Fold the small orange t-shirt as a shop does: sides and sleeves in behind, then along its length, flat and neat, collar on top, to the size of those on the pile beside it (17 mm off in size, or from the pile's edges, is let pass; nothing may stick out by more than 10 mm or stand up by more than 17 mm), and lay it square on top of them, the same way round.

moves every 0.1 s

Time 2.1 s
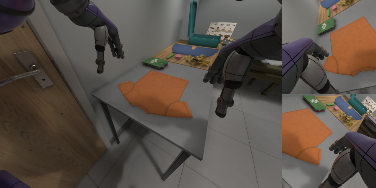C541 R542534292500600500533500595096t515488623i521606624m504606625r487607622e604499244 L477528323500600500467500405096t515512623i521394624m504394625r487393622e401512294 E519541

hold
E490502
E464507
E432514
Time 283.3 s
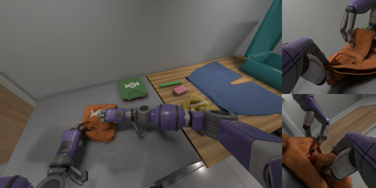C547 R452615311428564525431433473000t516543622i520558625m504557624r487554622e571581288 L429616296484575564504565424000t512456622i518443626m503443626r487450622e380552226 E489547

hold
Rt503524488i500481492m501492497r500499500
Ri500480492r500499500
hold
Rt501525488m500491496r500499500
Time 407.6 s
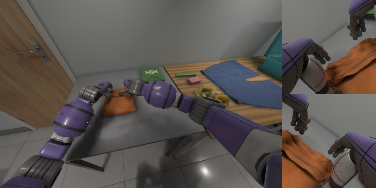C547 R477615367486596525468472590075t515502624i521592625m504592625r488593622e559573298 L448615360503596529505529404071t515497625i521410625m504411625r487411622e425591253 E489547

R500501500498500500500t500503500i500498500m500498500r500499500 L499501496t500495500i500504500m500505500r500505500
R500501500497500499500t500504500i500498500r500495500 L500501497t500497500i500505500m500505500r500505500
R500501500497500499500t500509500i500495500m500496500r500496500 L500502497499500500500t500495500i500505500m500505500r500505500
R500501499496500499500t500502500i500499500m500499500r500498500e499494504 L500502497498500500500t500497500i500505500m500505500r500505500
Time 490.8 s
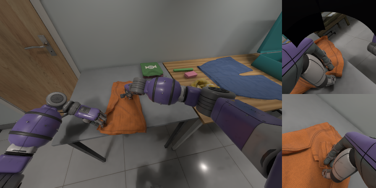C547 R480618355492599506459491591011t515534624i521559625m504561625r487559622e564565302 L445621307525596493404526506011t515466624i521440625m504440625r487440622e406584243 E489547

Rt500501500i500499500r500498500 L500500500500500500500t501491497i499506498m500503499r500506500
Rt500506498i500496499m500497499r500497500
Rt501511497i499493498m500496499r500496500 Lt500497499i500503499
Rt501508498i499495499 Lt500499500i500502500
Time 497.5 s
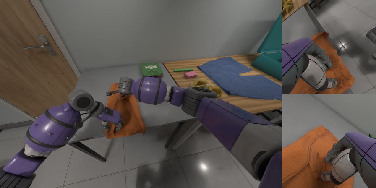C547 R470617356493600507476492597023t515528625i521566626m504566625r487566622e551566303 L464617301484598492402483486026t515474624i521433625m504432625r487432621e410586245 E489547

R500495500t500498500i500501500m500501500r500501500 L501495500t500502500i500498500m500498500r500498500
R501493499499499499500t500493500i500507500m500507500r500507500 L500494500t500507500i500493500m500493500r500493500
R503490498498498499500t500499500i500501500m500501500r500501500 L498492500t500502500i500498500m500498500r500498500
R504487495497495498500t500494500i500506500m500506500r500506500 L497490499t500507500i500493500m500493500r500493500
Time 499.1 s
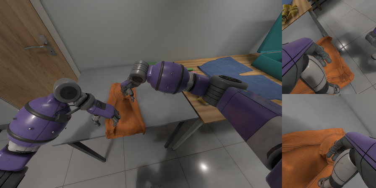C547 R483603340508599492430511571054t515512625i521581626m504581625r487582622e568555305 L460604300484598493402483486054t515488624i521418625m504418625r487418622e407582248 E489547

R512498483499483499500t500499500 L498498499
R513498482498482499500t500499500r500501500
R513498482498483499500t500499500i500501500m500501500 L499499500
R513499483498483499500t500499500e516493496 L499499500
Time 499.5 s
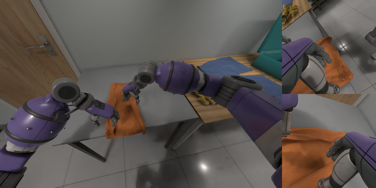C547 R488602333511599493416513553055t515512625i521582626m504582625r487583622e575554303 L459604300484598492402483486054t515488624i521418625m504418625r487418622e406581248 E489547

R513499482498482499500t500499500r500501500 L499499500
R513498482498482499500 L499499500
R512499482498483499500t500499500i500501500m500501500r500501500 L499499500
R512499483499484499500 L499499500
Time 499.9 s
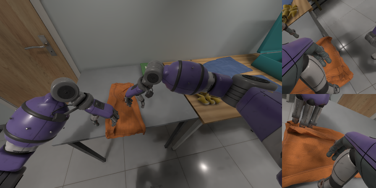C547 R494602326514599494405515529057t515511625i521583626m504583625r487584622e581552301 L459603300484598492402483486054t515488624i521418625m504418625r487418622e406581248 E489547

R512499483499484500500 L499499500
R511499484498484500500 L499499500
R510499485498485499500t500499500r500501500 L499499500
R510499486499486499500 L499499500
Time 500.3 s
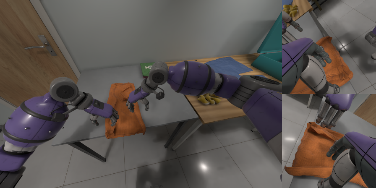C547 R499601318516599496401516503058t515510625i521583626m504583625r487584622e585551299 L458603300484598493402483486054t515488624i521418625m504418625r487418622e406581248 E489547

R510500487499488499500
R508500489499489499500
R507500490499490499500i500501500m500501500 L499500499
R506499492499492499500
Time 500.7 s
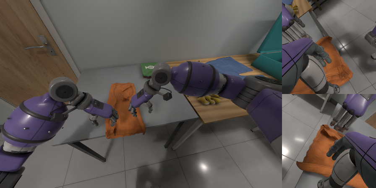C547 R503601313518598498402517487059t515510625i522584626m504584625r487585622e587551298 L458603300484598493402483486054t515488624i521418625m504418625r487418622e406581248 E489547

R505499493499494500500 L500499500
R503500495499496500500
R502501497 L500500500
R501500499500499499500
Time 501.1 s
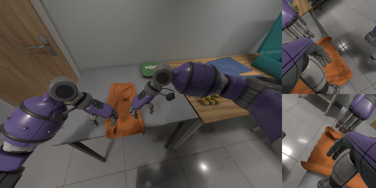C547 R504601311518598498403517482059t515510625i522584626m504584625r487585622e588551298 L458602300484598493402483486054t515488624i521418625m504418625r487418622e405581248 E489547

hold
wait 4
R499500501
hold
hold
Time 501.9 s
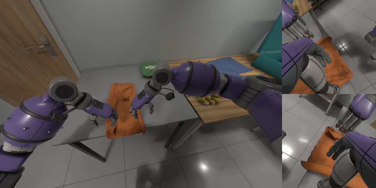C547 R504601312518598498403518481059t515510625i522584626m504584625r487585622e588551298 L458603300484598492402483486054t515488624i521418625m504418625r487418622e405581248 E489547

hold
R500501499501500501500 L500501500500500499500t500499500i500501500m500501500r500501500
R501501498i499501500 L499501500500500498500t500497500i500503500m500503500r500503500
R501502497503499501500i499500500m500499500 L498503499501499495500i500502500m500501500r500504500
R500504496504499502500t500501500i500499500r500499500 L498504499502499493500t501492500i500504500m500502500r500506500
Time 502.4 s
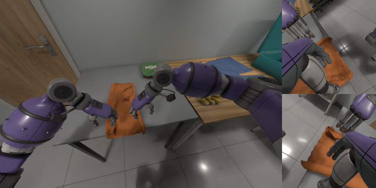C547 R504601311517598500403517481059t515510625i521584626m504584625r487585622e589551297 L458603300486599493402485486051t515486624i521420625m504420625r487420622e405581246 E489547

R500506493506499503500t500504500e508499495 L497505499502500491500t500496500i500504500m500504500
R501506492507500503500t500501500m500498500r500498500 L497506499501500490500t500494500i500507500m500508500r500505500
R501506492508500504500t500502500 L497508499501500489500i500505500m500510500r500505500
R501507491508499504500t500506499i500497499m500497499r500498500 L496508499502500488500t500494500i500506500m500506500r500507500
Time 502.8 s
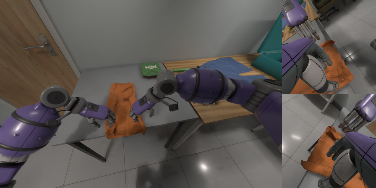C547 R504604308512599511403514482056t515512625i521583626m504582625r487583622e593552295 L457606299502600495401502486037t515479624i521427625m504428625r487427622e404584239 E489547

R501508491509499505500t500499500i500501500m500499500 L496508498502500489500t500491500i500507500m500505500
R501509490510499505500t500504500i500498500m500498500r500498500 L497509498501500489500t500494500i500507500m500505500r500507500
R502509489510499505500t500499500i500498500 L498509499501500490500t500496500m500505500
R502509490510499505500t500501500m500498500r500498500 L498509500501499492500t500496500i500505500m500505500r500505500
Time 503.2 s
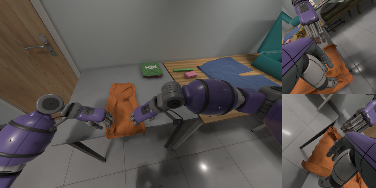C547 R504607305506597523402510482051t515515625i521582626m504580625r487581622e598554289 L456609299517598497402517486023t515472624i521434625m504434625r487434622e404586233 E489547

R501510490511499505500t500502500i500499500 L498509499501499494500t500496500i500505500m500505500r500505500
R501510490511499505500t500507500i500497500m500498500r500498500 L499508499501500495500t500496500i500505500m500505500r500505500
R501509490511499505500t500501500i500499500m500499500 L499508499t500496500i500504500m500504500
R502509492511499505500t500505500i500496500m500498500r500498500 L500507500500500499500t500496499m500501500
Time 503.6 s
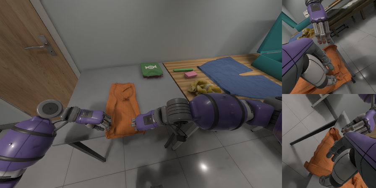C547 R504611301499592538402506482045t515519624i521579625m504578625r487579622e602558283 L456613299526597499404525485013t515468624i521440625m504440625r487440622e404588230 E489547

R501510492510499505500t500498500i500499500m500499500 L500508500t500498500i500502500m500502500
R502509494509499504500t500499500 L500509500t500498499
R501508495509499504500t500497500i500499500 L500509500t500494498i500504499m500503499
R501507496509499504500t500499500i500499500r500499500 L500509499500500499500t499500500i500501500m500501500r500501500
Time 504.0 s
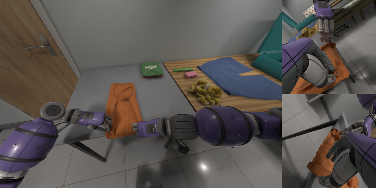C547 R505615299491584553402501481045t515518625i521577625m504577625r487578622e605562276 L456616299526596499405526485006t515463623i521443625m504442625r487441622e405588229 E489547

R501507497508499503500 L500508499t500497499i500502499m500501499
R501506497508500502500m500499500 L500507500t500503501i500498500m500499500
R501506498508500502500 L500505500t500502501
R501506498509500502500 L500503500501501500500t500503501i500499501r500502500
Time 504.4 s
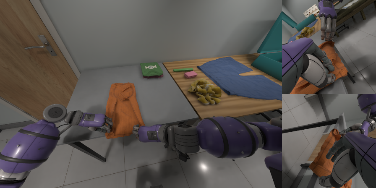C547 R505617298488577562402500481044t515517625i521576625m504576625r487577622e607565271 L456619298527596499405527485006t515464624i521443625m504442625r487442622e406589228 E489547

R501506498509500501500 L500501500500501501500r500501500
R501506498508500502500 L501501500500501502500t500502500i500498500m500498500r500498500
R501506498509500502500 L503500500500501504500t500503501i500497500m500497501r500496500
R501506498509500501500 L504500500499501506500t500503500i500496500r500496500
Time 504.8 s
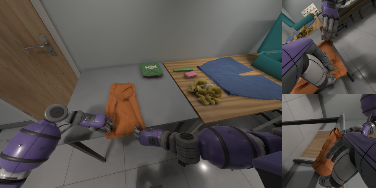C547 R505620297486568572402500481044t515517625i521576625m504576625r487577622e608569266 L456620298524597498404524487010t515466624i521441625m504441625r487441622e406589229 E489547

R500505498508500501500 L504500500499502506500t500505500i500495500m500495500r500495500
R501506499507500502500t500501500i500499500r500499500 L505500500499502506500t500502500i500498500m500498500r500498500
R501506499507500502500 L505500501499502507500t500506500i500494500m500494500r500494500
R500505498506500501500 L505500501499502506500t500502500i500497500m500497500r500497500
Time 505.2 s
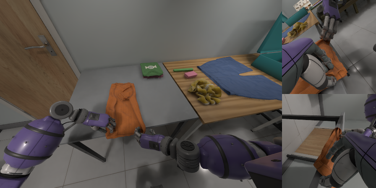C547 R505622297484559579402500481043t515518625i521576625m504576625r487576622e608572261 L458620298515599496402514489019t515470624i521436625m504436625r487436622e406588232 E489547

R500504499505500501500e499504495 L505500501500502505500t500507500i500493500m500493500r500493500
R501503499504500501500t500501500i500499500e500502497 L504500500500501504500t500502500i500498500m500498500r500498500
R501503499503500500500m500499500 L504500500500500503500t500507500i500494500m500494500r500494500
R500503500502500500500 L504500500500500502500t500502500i500498500m500498500r500498500
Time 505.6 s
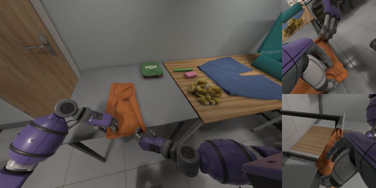C547 R506623296484554583402500481042t515518625i521575625m504576625r487576622e608573259 L460620299508600496401508491030t515475624i521431625m504431625r487430622e407588235 E489547

R500502501 L504500501500500501500t500507500i500493500m500493500r500493500
Rr500499500 L504500501499500501500t500502500i500498500m500498500r500498500
R501501500 L504500500t500507500i500494500m500494500r500494500
R500502501 L504500500500500501500t500502500i500499500m500498500r500498500
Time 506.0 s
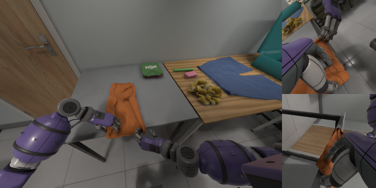C547 R506623297484553583402500481041t515519625i521575625m504575625r487576622e608574258 L461620299507600495401506491040t514481624i521425625m504425625r487425622e408588236 E489547

R500502501 L505500500t501507500i500494500m500493500r501493500
R500501501t500501500i500499500 L505500501500499501500t501502500i500498500m500498500r501498500
R501501501m500499500 L503500501500499501500t500506500i500493500m500494500r500494500
L503500501500500501500t500502500i500498500m500499500r500499500
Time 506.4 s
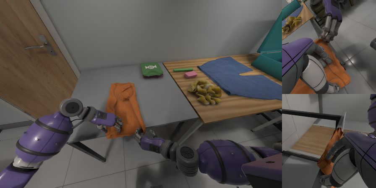C547 R506624297484553583402500481040t515519625i521574625m504575625r487575622e608574258 L463620299505600495401505490051t515486624i521420625m504420625r488420622e409589237 E489547

R500501501 L503500500t500507500i500493500m500494500r500494500
R500501501i500501500 L502500500500500501500t500502500i500499500m500498500r500498500
L502500500t500506500i500494500m500493500r500493500
Lt500505500i500495500
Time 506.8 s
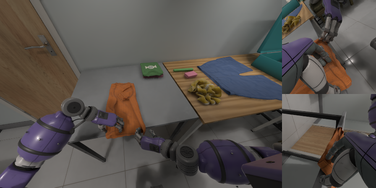C547 R506624298484553583402500481040t515519625i521574625m504574625r487575622e608574258 L464620299504600495401504490061t515491624i521415626m504415625r488415622e409589237 E489547

hold
hold
hold
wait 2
Ri500499500r500499500 L500500500500500499500
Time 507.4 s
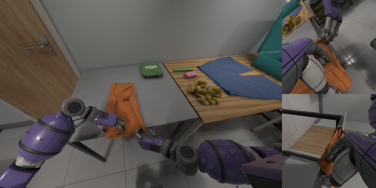C547 R506624298484553583402500481040t515519625i521575625m504574625r487575622e608574258 L464620299504600495401504490069t515495624i521411626m504411625r488411622e409589237 E489547

Rt500502500i500497500m500498500r500497500 L499499500500500498500
Rt500504499i500498500m500499500 L499498500500500496500
R499500500t500502500i500498500m500498500 L499498500501500495500t500501500m500499500r500499500
Rt500502500m500499500r500498500 L499498500501500494500
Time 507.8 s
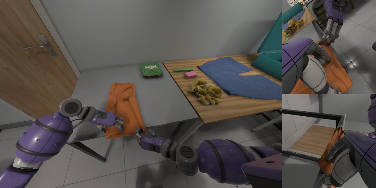C547 R506624298484553583402500481035t515522624i521572625m504573625r487572622e608574258 L464619299510599496401510490070t515496624i521411626m504411625r488410622e409589236 E489547

R499500500t500505499i500496499r500495500 L499498500501500493500i500499500
R498500500t500504500i500495500m500496500r500496500 L498498500501500493500
Rt500504500m500495500r500495500 L498498500500500493500
R499500500i500497500 L499498500500500494500
